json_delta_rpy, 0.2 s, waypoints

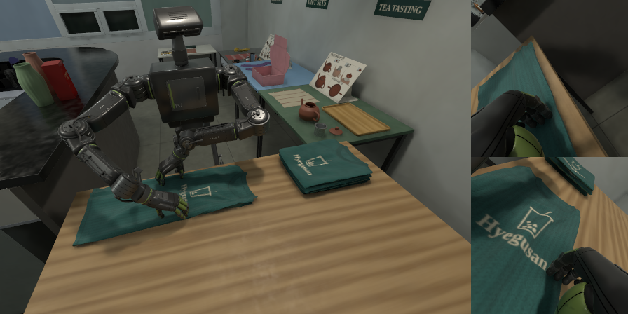R 508 -140 819, 0 0 -100, 1 100 0, 66, tips 15 6 124, 21 87 125, 4 87 125, -12 88 122, -28 90 109. L 310 -137 819, 1 0 -100, 0 100 0, 66, tips 15 -6 125, 21 -87 126, 4 -87 125, -13 -88 122, -28 -90 109. Base. Camera 1055 -17 1488, -76 18 -63, 26 97 -3

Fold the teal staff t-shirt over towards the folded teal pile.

{"right": {"position": {"x": 0.3, "y": -0.4, "z": -6.7}, "thumb": {"thumb_x": 0.1, "thumb_y": 0.0, "thumb_z": 0.0}, "index": {"index_x": 0.0, "index_y": 0.2, "index_z": 0.0}, "middle": {"middle_x": 0.0, "middle_y": -0.4, "middle_z": 0.0}, "ring": {"ring_x": 0.0, "ring_y": 0.2, "ring_z": 0.0}, "little": {"little_x": 0.1, "little_y": 0.0, "little_z": 0.0}}, "left": {"position": {"x": 0.3, "y": 0.7, "z": -4.0}, "rotation": {"roll": 0.0, "pitch": -0.1, "yaw": 0.3}, "thumb": {"thumb_x": 0.1, "thumb_y": 0.1, "thumb_z": 0.0}, "index": {"index_x": 0.0, "index_y": -0.1, "index_z": 0.0}, "middle": {"middle_x": 0.0, "middle_y": -0.3, "middle_z": 0.1}, "ring": {"ring_x": 0.0, "ring_y": -0.2, "ring_z": 0.0}, "little": {"little_x": 0.1, "little_y": 0.0, "little_z": 0.8}}, "base": {"forward": -0.9, "left": 0.0, "turn_left": 0.0}}
